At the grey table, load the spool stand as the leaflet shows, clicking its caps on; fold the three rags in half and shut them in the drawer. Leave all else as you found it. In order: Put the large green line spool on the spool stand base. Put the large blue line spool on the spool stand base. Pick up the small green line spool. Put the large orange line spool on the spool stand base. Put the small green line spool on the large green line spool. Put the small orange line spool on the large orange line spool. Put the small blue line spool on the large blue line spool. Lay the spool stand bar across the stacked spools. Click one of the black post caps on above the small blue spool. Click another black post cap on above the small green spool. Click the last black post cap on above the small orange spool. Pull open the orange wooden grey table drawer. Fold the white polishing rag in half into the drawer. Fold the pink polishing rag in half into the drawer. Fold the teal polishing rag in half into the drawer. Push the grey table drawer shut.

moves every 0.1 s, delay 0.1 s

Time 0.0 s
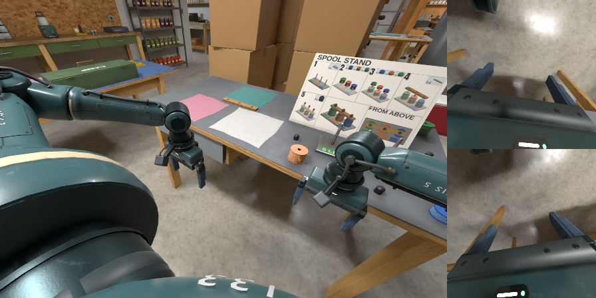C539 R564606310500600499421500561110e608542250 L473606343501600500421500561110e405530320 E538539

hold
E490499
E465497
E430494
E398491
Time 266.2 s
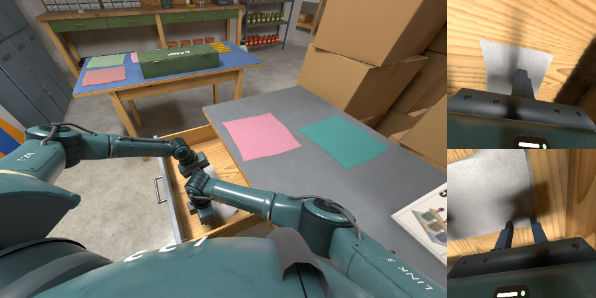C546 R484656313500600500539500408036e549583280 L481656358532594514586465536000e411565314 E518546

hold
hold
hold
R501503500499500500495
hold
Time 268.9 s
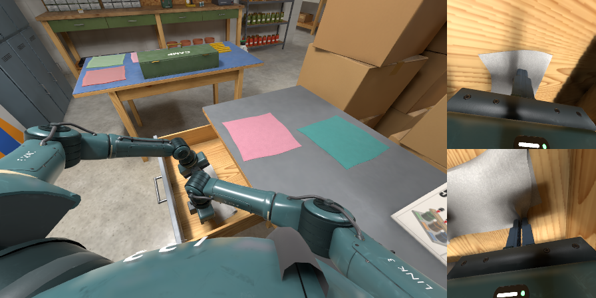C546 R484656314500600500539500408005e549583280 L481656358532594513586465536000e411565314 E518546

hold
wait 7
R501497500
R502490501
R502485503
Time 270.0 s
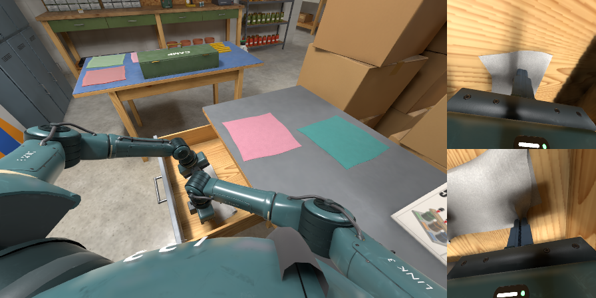C546 R485655314500600500539500408003e550582280 L481655358532594513586465537000e411565314 E518546

R503483504
R504482505
R506482507
R508482509
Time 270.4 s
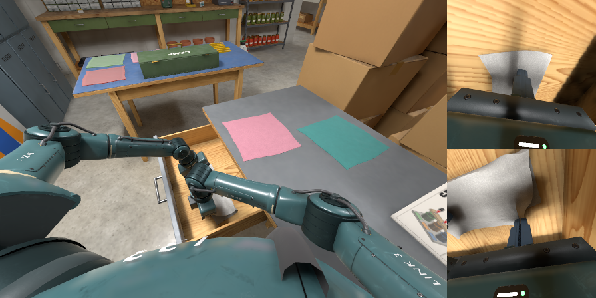C546 R486648316500600500539500408003e552579282 L481655358532594513586465537000e411565314 E518546

R511483511
R514484513
R516486513
R517488513
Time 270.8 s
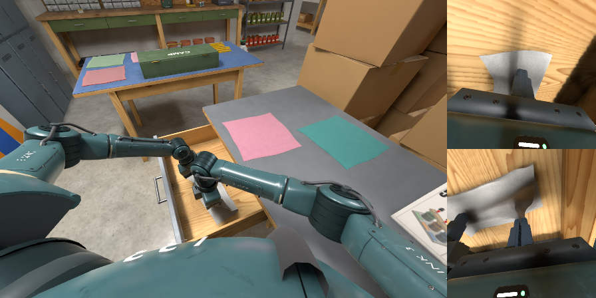C546 R490642320500600500539500408003e555576284 L481655358532594513586465537000e411565314 E518546

R517491513
R517494512
R517495512
R517496511 L498502500
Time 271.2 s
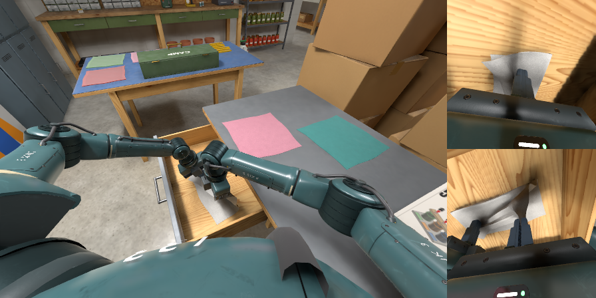C546 R497638325500600500539500408003e560574286 L481655358532594513586465537000e411565314 E518546

R517496510
R517498509
R514499508
R509500505
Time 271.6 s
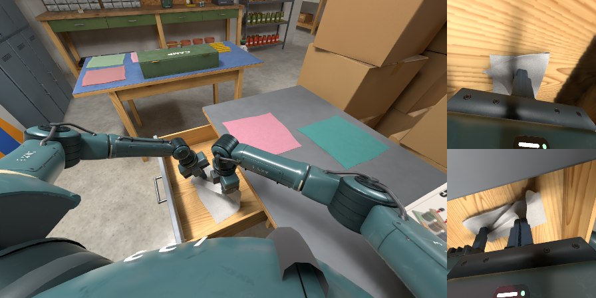C546 R503636329500600500539500408003e564572286 L481655358532594513586465537000e411565314 E518546

hold
hold
hold
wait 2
R496501496
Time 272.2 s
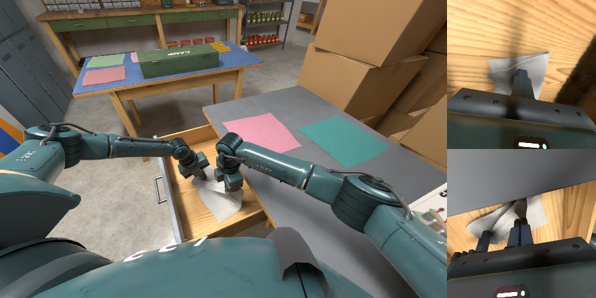C546 R506636331500600500539500408003e565572286 L481655358532594513586465536000e411565314 E518546

R492503491
R489505488
R489507487
R489508487501500499500
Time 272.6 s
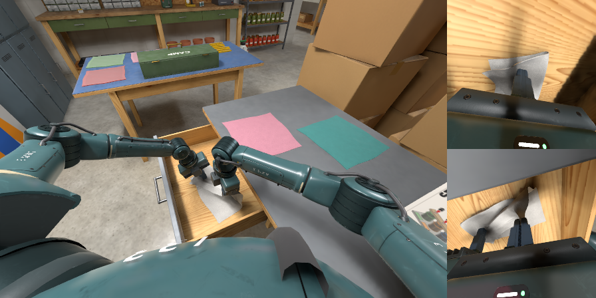C546 R502638327500600500539500408003e564574285 L481655358532594514586465536000e411565314 E518546

R489510487
R489512487
R491515487
R492516488
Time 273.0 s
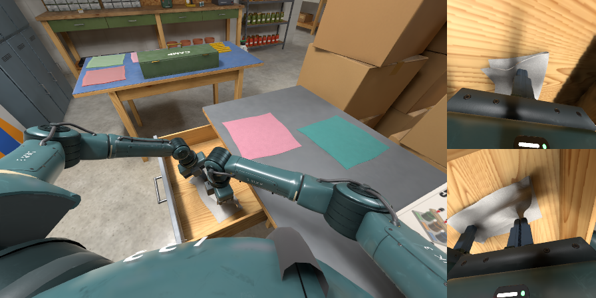C546 R498643321501600501539500408003e562577284 L481655358532594514586465536000e411565314 E518546

R492518489
R495518491
R497517493
R498515495
